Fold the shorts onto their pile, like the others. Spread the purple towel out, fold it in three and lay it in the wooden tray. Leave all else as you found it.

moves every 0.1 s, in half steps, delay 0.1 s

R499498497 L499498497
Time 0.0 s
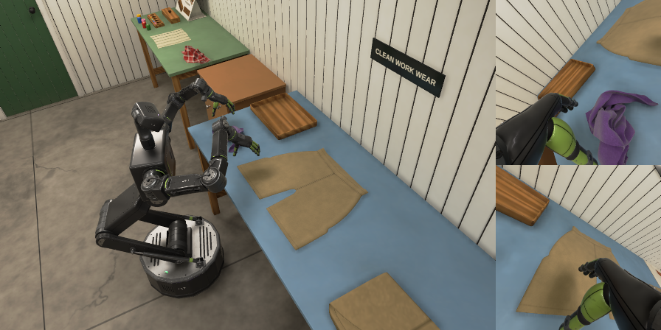C542 R471814625500600500599500512096t515488623i521606624m504606625r487607622l472604602e439785547 L436814715500600500401500489096t515512623i521394624m504394625r487393622l472396602e362809751

E491499
E468496
E435492
E401487
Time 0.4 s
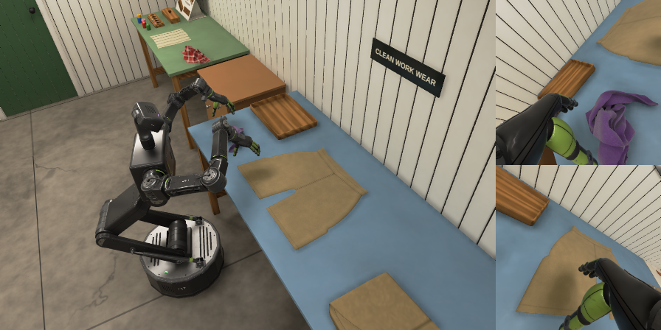C542 R471814624500600500599500512096t515488623i521606624m504606625r487607622l472604602e439785547 L436814715500600499401500489096t515512623i521394624m504394625r487393622l472396602e362809751

E376484
E363483
E365483
L498496498 E381485
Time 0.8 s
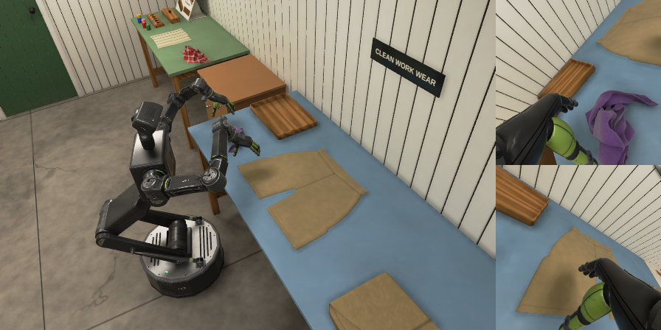C542 R471814624500600500599500512096t515488623i521606624m504606625r487607622l472604602e439785547 L436814715500600499401500489096t515512623i521394624m504394625r487393622l472396602e362809751

R498498498 E410489
E447493
hold
hold
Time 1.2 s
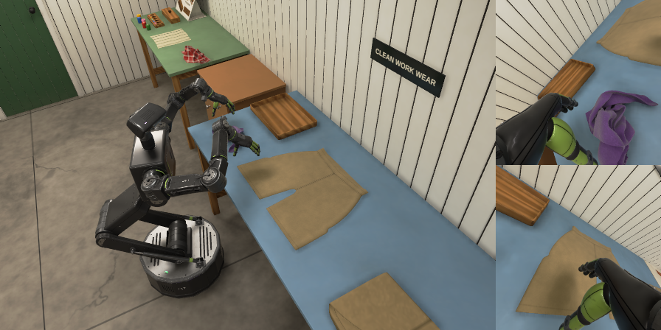C542 R471814624500600500599500512096t515488623i521606624m504606625r487607622l472604602e439785548 L436814715500600499401500489096t515512623i521394624m504394625r487393622l472396602e362809751

hold
hold
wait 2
B500499500
B502495502
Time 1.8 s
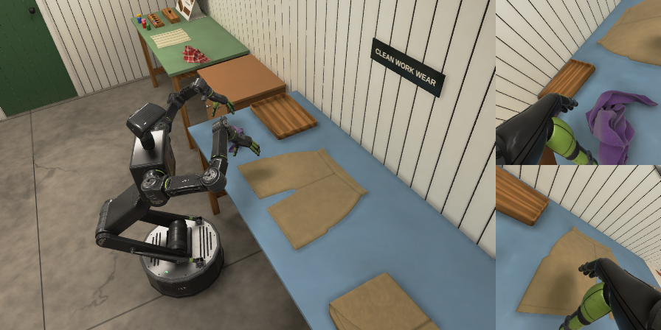C542 R471814624500600500599500512096t515488623i521606624m504606625r487607622l472604602e439785547 L436814715500600499401500489096t515512623i521394624m504394625r487393622l472396602e362809751

B505487506
B509478511
B512469515
B515461518
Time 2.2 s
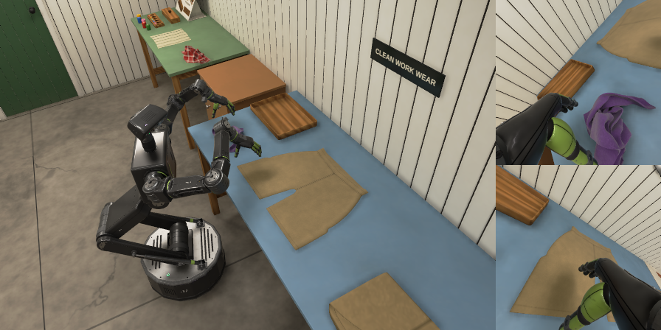C542 R474814620500600500599500515096t515488623i521606624m504606625r487607622l472604602e445785541 L437814710500600499401500486096t515512623i521394624m504394625r487393622l472396602e363809743

B517454522
B520448525
B522444527
B524440529
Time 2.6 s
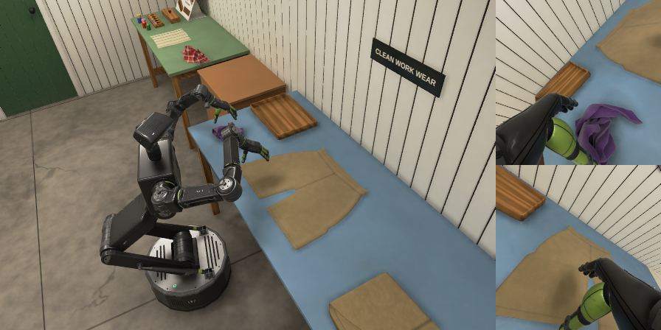C542 R485814608500600500598500522096t515488623i521606624m504606625r487607622l472604602e462785528 L441814695500600500402500479096t515512623i521394624m504394625r487393622l472396602e365809723

B525437530
B526435531
B526435531
B526436531
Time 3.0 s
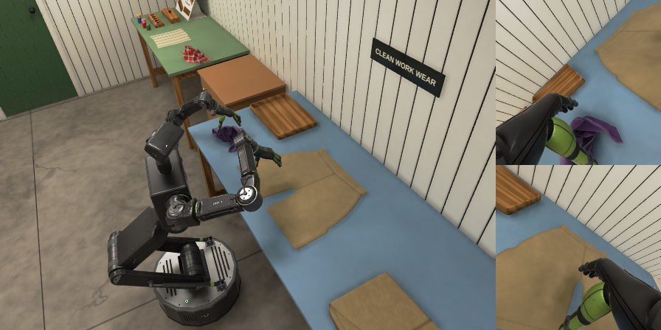C542 R500814595500600500595500531096t515488623i521606624m504606625r487607622l472604602e484785514 L449814678500600500405500470096t515512623i521394624m504394625r487393622l472396602e369809699

B525438530
B523442528
B521446526
B519451523
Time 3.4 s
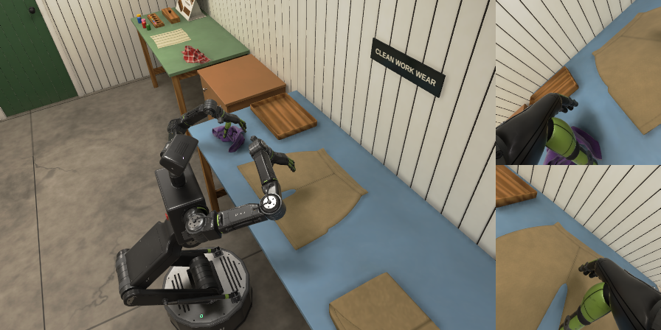C542 R515815585500600500592500539096t515488623i521606624m504606625r487607622l472604602e506785502 L457814663500600500408500462096t515512623i521394624m504394625r487393622l472396602e375809676

B517458520
B514465517
B510474513
B506482509
